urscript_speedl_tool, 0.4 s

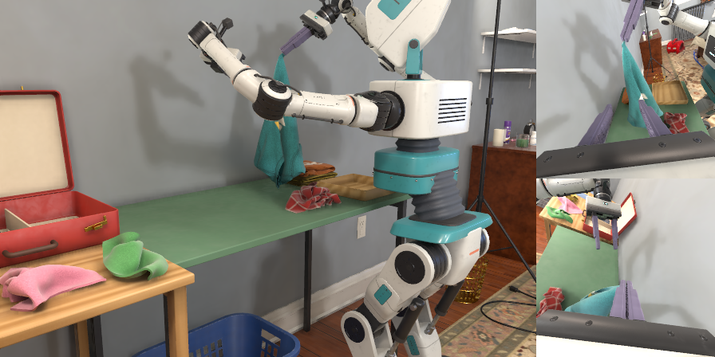R 59 -106 1710, -78 62 -12, -47 -44 77, 2. L -82 -5 1567, 40 46 79, 84 17 -52, 61. Base. Camera 421, 0 20 98, 100 0 0

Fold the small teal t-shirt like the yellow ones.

speedl(in_tool([0.000, 0.000, 0.000, 0.00, 0.00, 0.00]), a=5) # right
rq_move(255) # right
speedl(in_tool([0.000, 0.000, 0.000, 0.00, 0.00, 0.00]), a=5) # left
rq_move(134) # left
set_base([0.000, 0.000, 0.000])
